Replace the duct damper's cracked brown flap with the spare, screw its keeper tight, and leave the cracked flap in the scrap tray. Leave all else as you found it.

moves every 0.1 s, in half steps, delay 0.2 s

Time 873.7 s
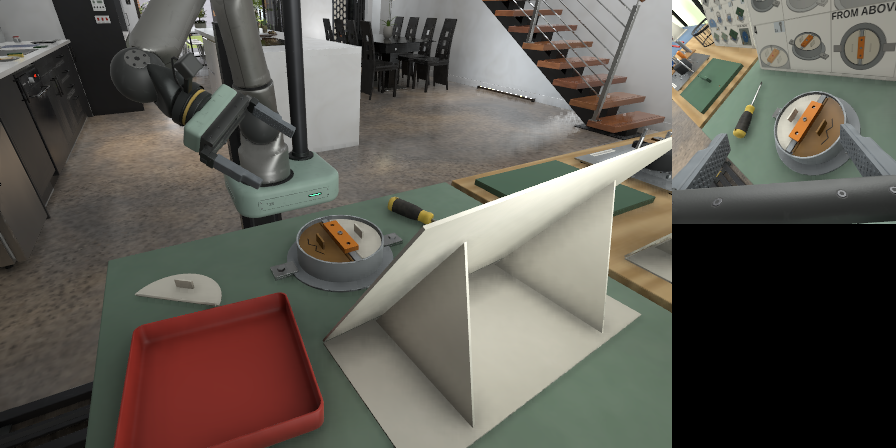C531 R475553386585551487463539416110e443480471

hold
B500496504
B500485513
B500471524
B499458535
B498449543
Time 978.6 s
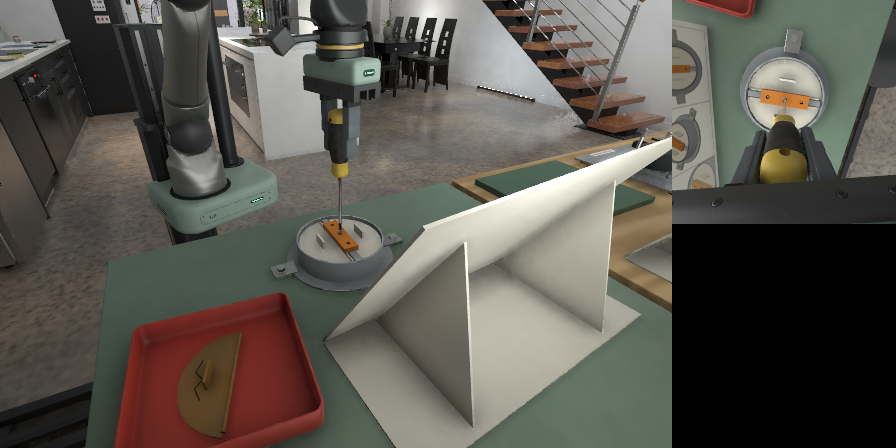C531 R500548379500600500422500563033e433490440

R500510500500546500500
R500508500500582500500
R500508500500562500500
hold
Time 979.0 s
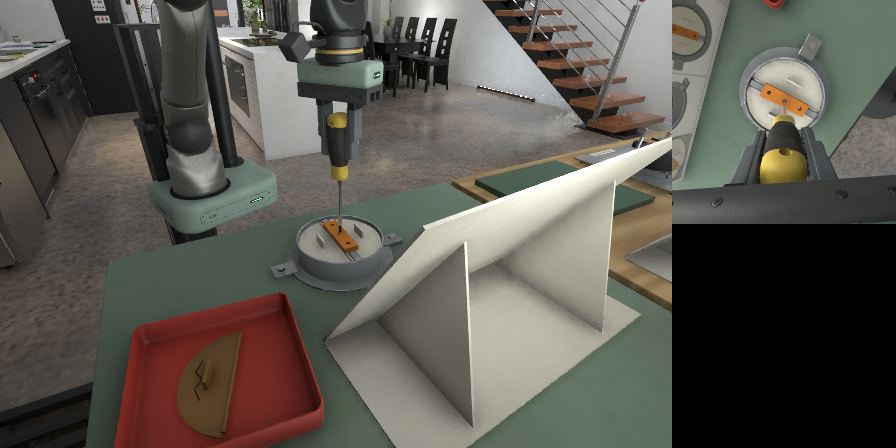C531 R500550379500600500426500567033e434489441

R501506498502506501500
hold
hold
R500506500500544500500
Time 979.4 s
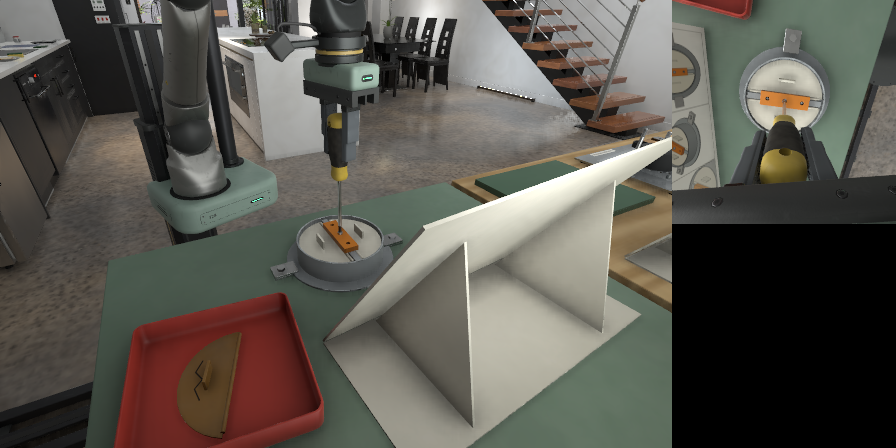C531 R500550379500600500440500580033e434490441

R500506500500588500500
R500506500500600500500
R500506500500602500500
R500506500500604500500
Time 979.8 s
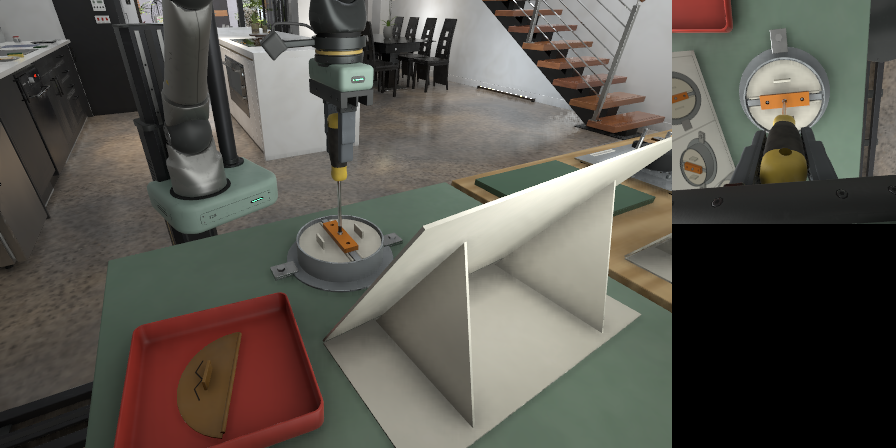C531 R500550379500600500478500597033e435489442

R500506500500604500500
R500506500500602500500
R500506500500602500500
R500506500500598500500
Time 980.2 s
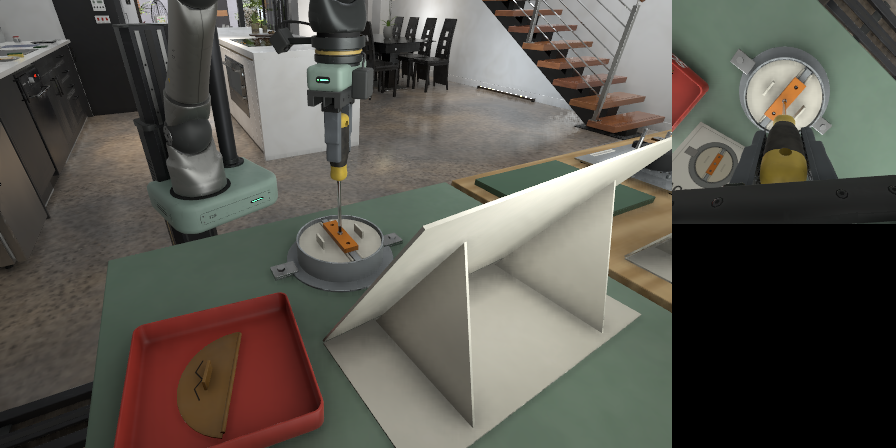C531 R500550379500600500561500579033e438489445

R500506500500594500500
R500506500500594500500
R502506501500594500500
R502506501500594500500
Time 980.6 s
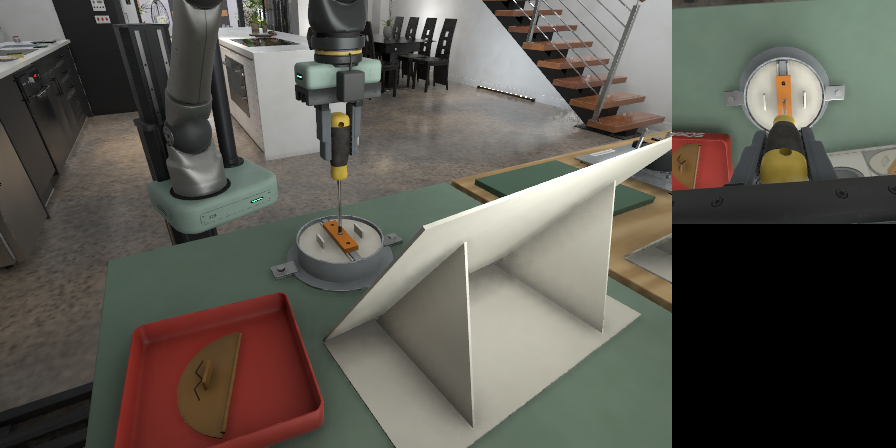C531 R500550379500600500596500528033e440489447

R501506498500588500500
R501506498502556501500
R500506500500520500490
R500506500500506500490
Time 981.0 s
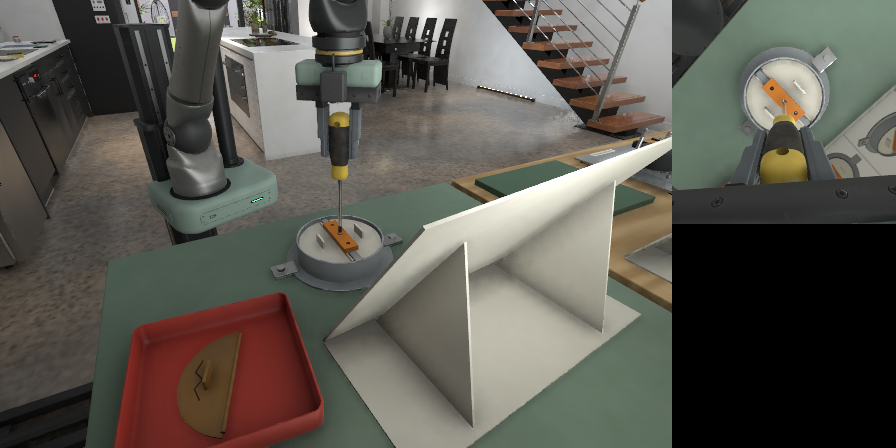C531 R500550379500600500594500466032e442489448

R500506500500504500490
hold
hold
R501506498499518502500
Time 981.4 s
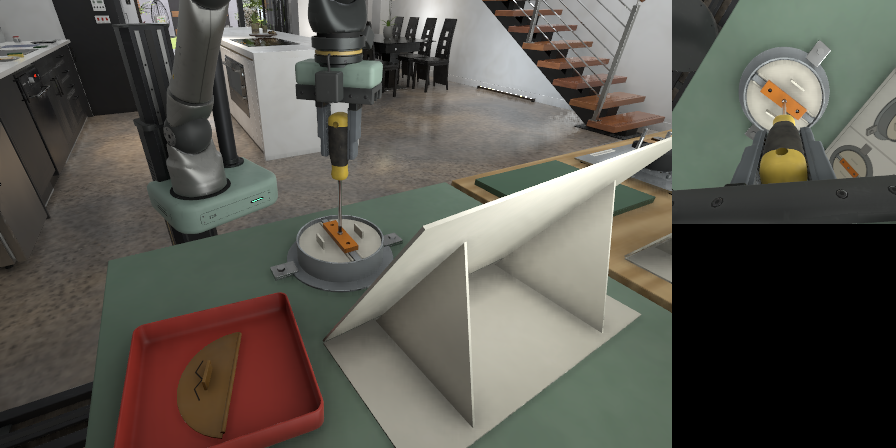C531 R500550379501600500593499462032e441489449

R501506498500532500500
R500508500500538500500
R500508500500536500500
R500508500501522502500
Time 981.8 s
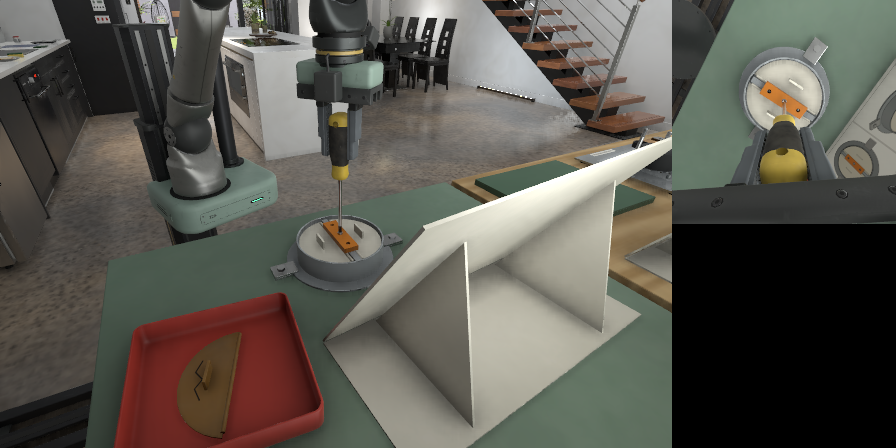C531 R500550379501600500587499450032e442489449

hold
R498508499500506500500
hold
hold
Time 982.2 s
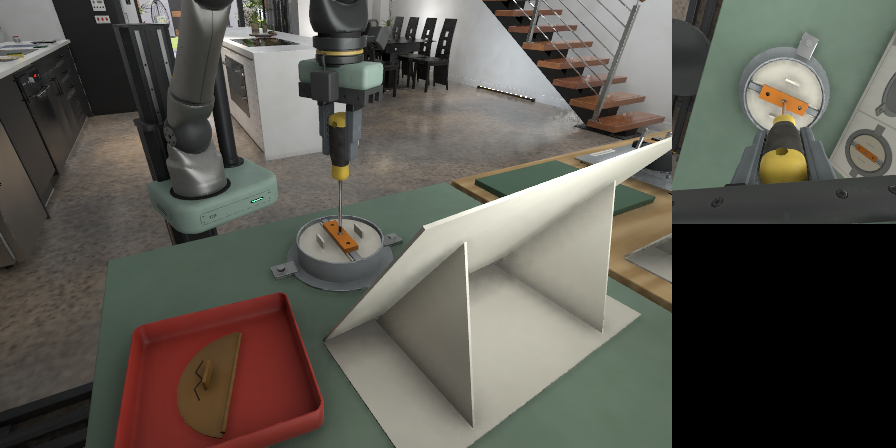C531 R500550379500600500581500441032e442489449

R501484504498496501500
R501464511490478499500
R501456525480444496500
R504472537472414496500
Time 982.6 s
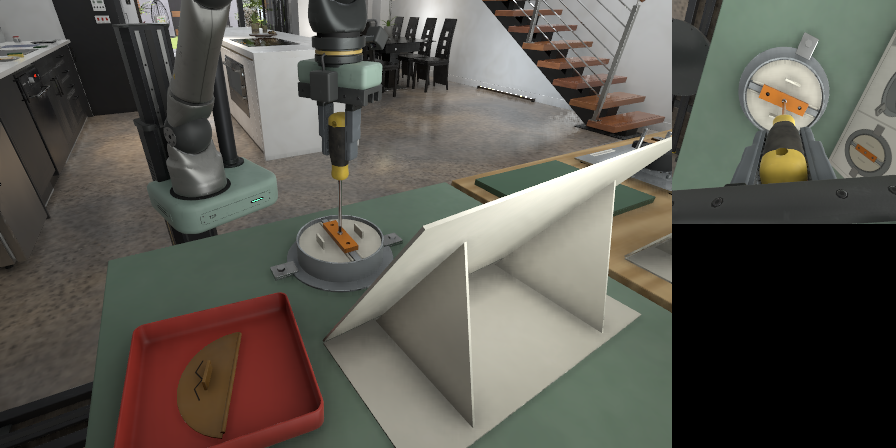C531 R500546380501600496585497447032e441488451

R508484538468406501500
R512490537467408505500
R517498536466410511500
R518502538463410514500
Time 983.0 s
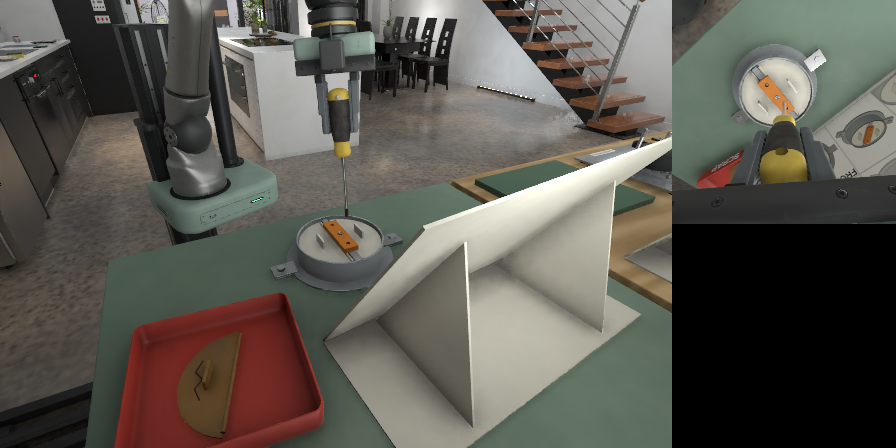C531 R502542388510597477599493515032e429480463

R523506538461412520500
R525510536460416524500
R529514537457418527500
R529516537456420531500
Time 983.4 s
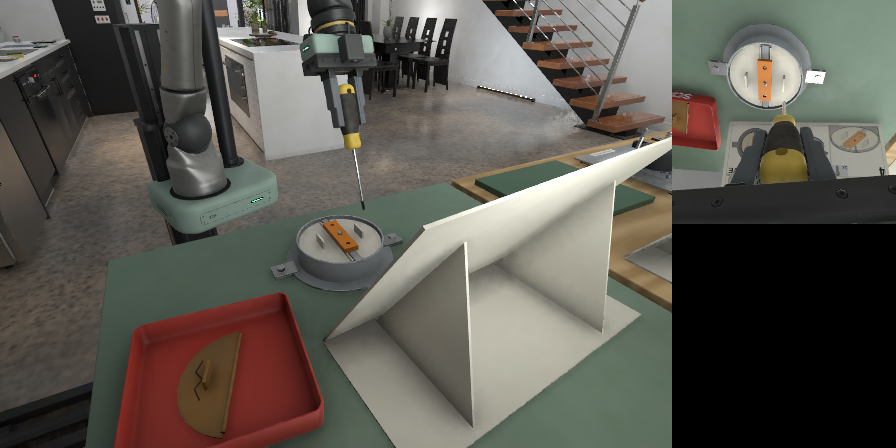C531 R507543396519589458566520572032e421477470

R531520536454422537500
R534526535451426540500
R534530535449428541500
R534532533448432545500
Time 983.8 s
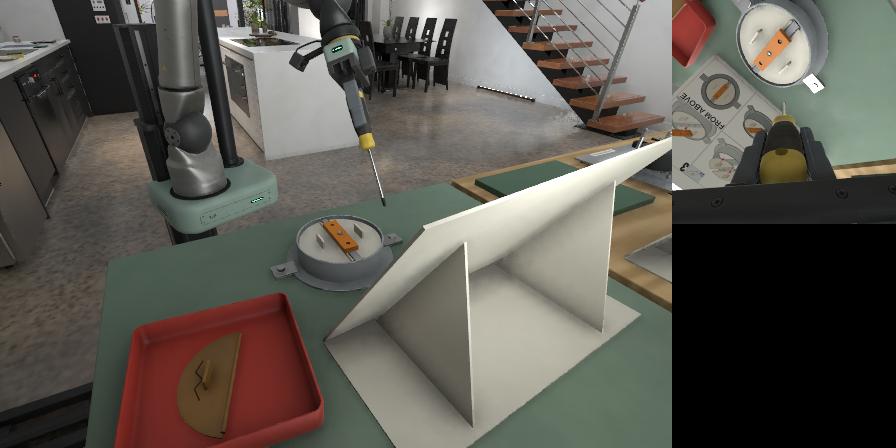C531 R514548405527577442505559580032e419476474

R534536533446436551500
R535542531445440553500
R534546528443444554500
R532546526442448558500
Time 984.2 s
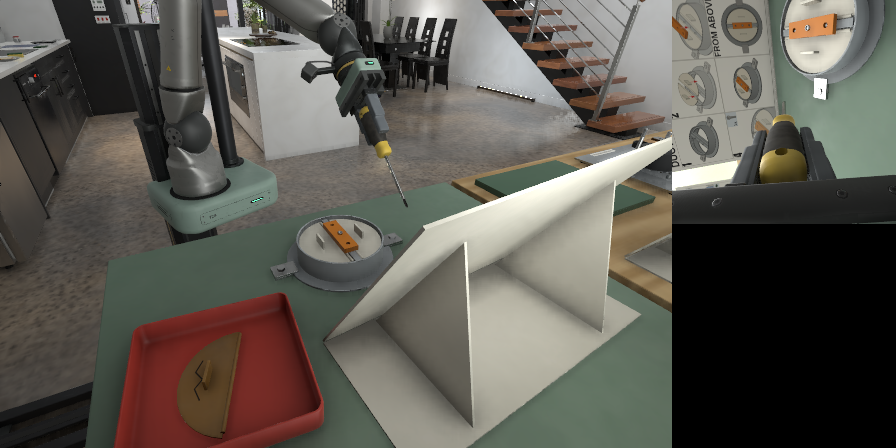C531 R521556412533561428446575538032e425478475

R531550523441452560500
R529554523441456562500e574528509
R527558522439464560500
R523562521441470554500
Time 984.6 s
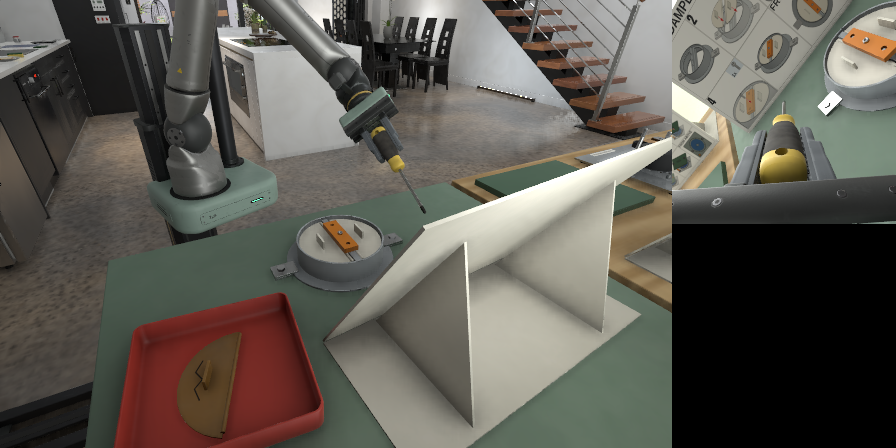C531 R528566417538545419414550488032e439482475

R521564514452480538500
R515560513463490521500
R510558509471496506500
R507556506476498497500
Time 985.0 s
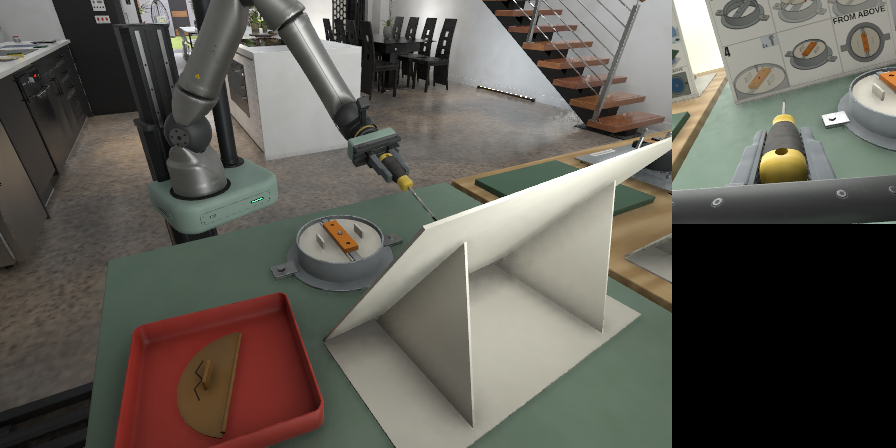C531 R533582421542522412409504458032e459493477

R505550504481498495500
R503542503485498494518
R501524502491500495500
hold
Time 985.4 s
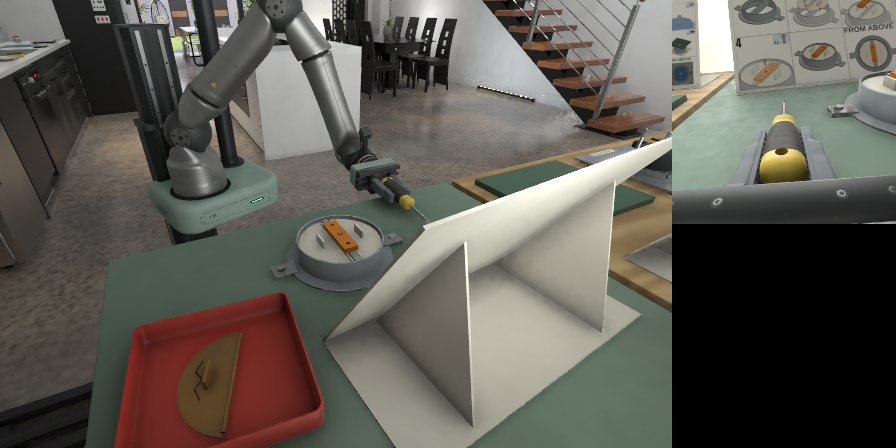C531 R534592422544508410410500456036e473506479

hold
hold
hold
hold
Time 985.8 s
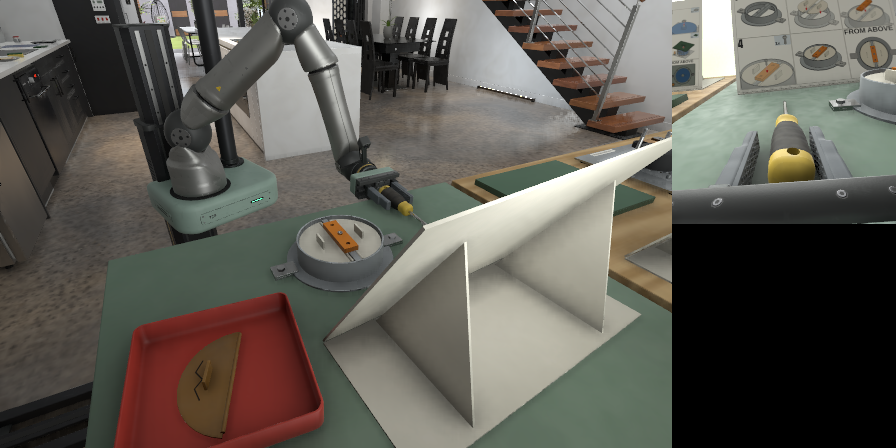C531 R534594423544505410410500456050e475507480

R498502499511500505500
R498502499522498510500
R496500501531498515500
R495502503538498519500
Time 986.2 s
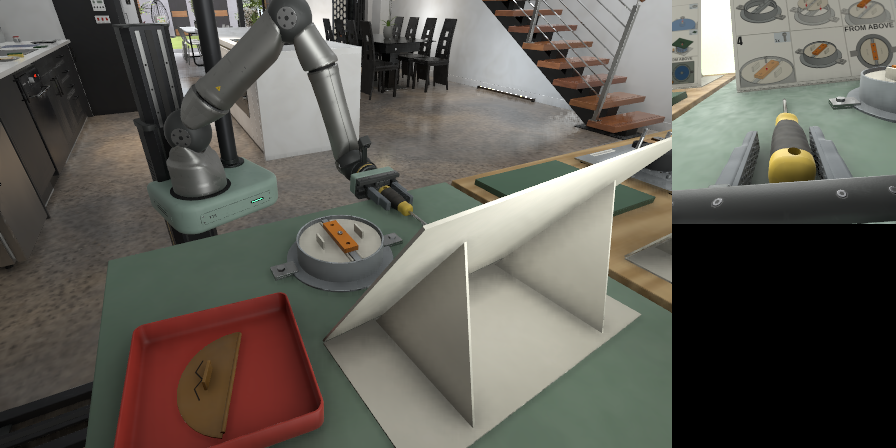C531 R534594422544511411410500456050e471503478

R495502503541498522500
R495502505540498522500
R496500507533498516500
R497498503526500512500
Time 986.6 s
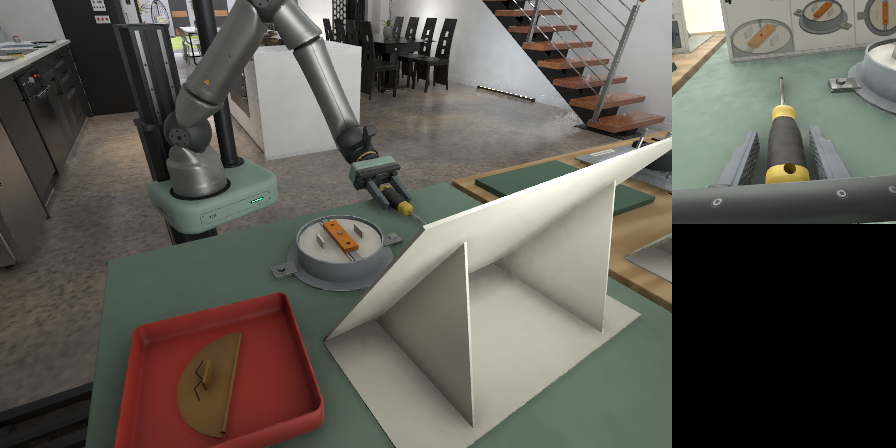C531 R533595423541542419411499455050e458493474

R499500502515500506500
hold
R500500500
hold
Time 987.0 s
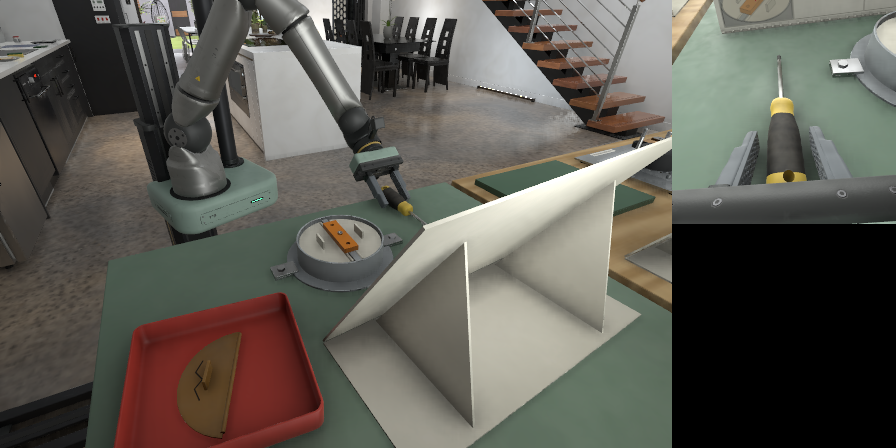C531 R532595424538557427411500454050e454490473

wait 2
R500500500500500500460
R500500500500500500460
R500500500500500500467
hold
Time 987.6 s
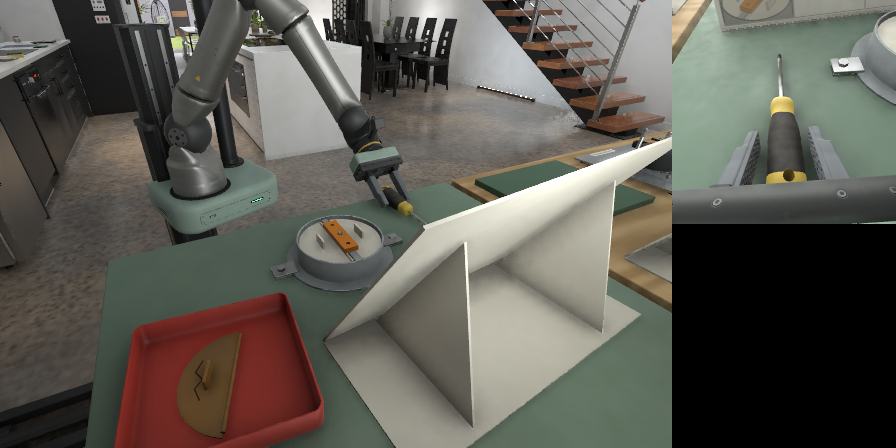C531 R532594424538557427411500454033e454490473

R503492497500496500500
R505480491500490500500
R510478478500482500500
R519488468500470500500
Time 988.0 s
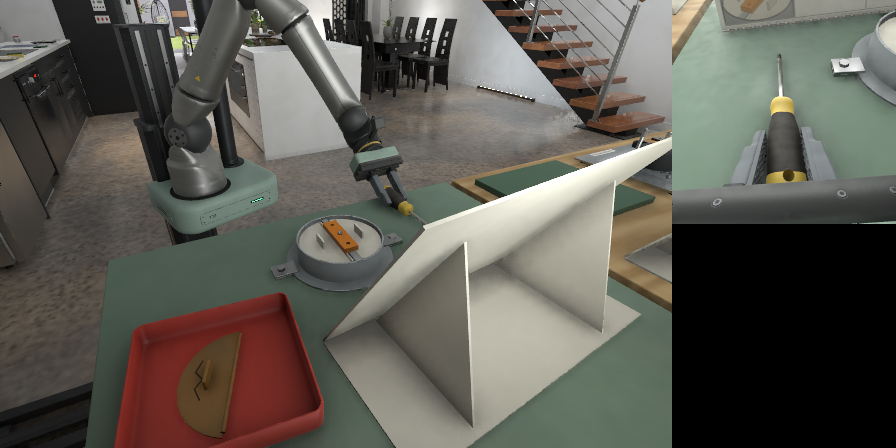C531 R533593423539557428412500452033e452489472

R522498460500464500500
R519502462500464500500
R515508471500470500500
R509518484501482498500
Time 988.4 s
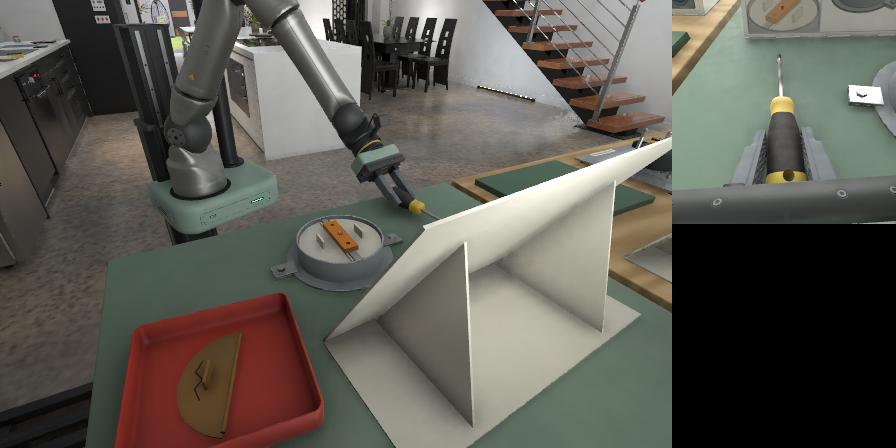C531 R537591416554558439425500434033e449488466

R504520495501492498519
R501510498
hold
hold
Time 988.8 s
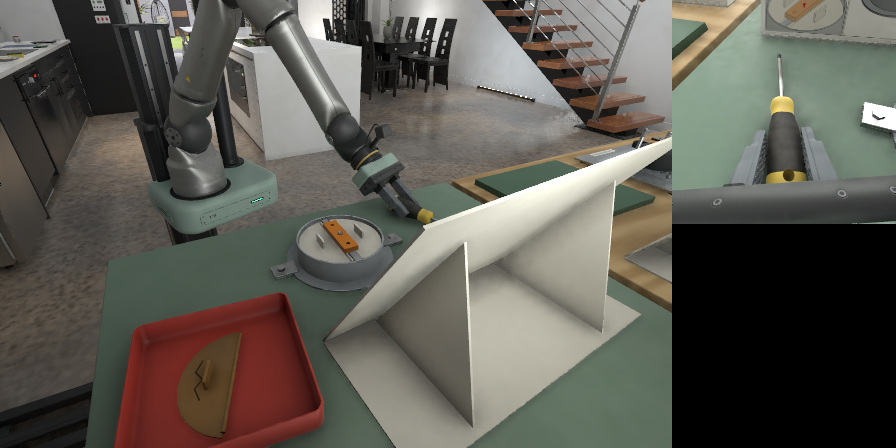C531 R539594413561558446434500425052e449489461

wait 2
R498478501
R494452507500500500508
R485428515
R475416522500500500524
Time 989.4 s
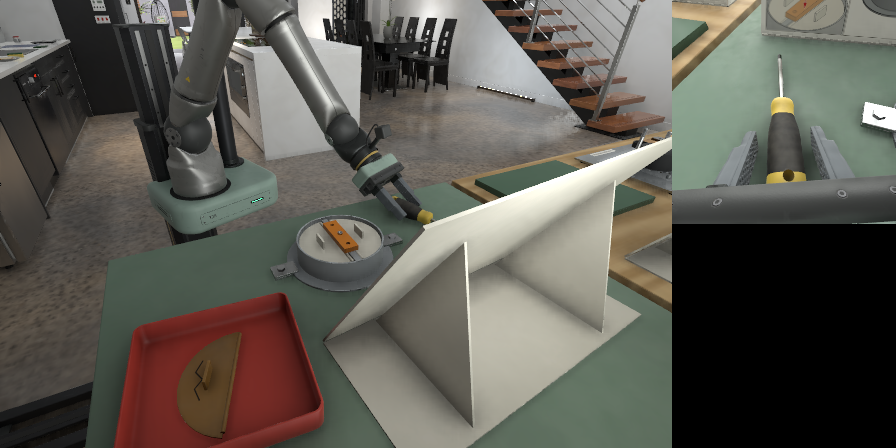C531 R538591413561557446434500425052e446487464

R461408535
R452408543
R456424537
R469446529
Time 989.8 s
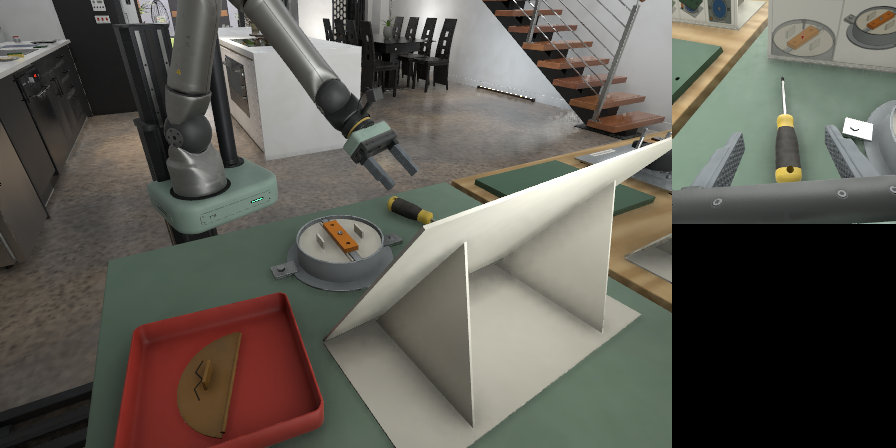C531 R530569421562557446434501425080e427478474

R484474514
R495492505
hold
hold
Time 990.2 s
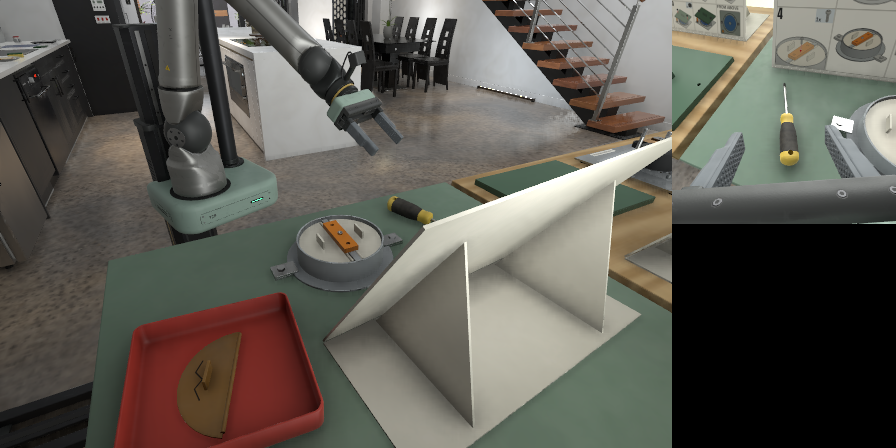C531 R525562424562557446434501425080e418476477

hold
hold
hold
hold
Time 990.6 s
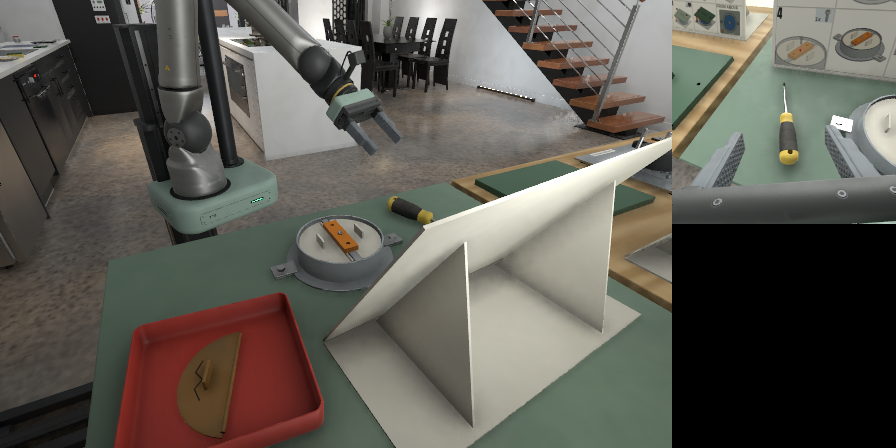C531 R525562424562557446434500425080e418476477

hold
hold
hold
hold
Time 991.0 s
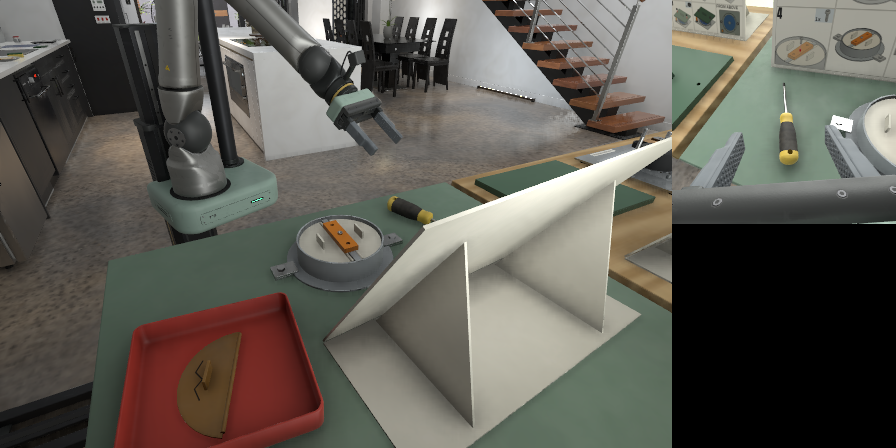C531 R525562424562557446434500425080e418476477

done
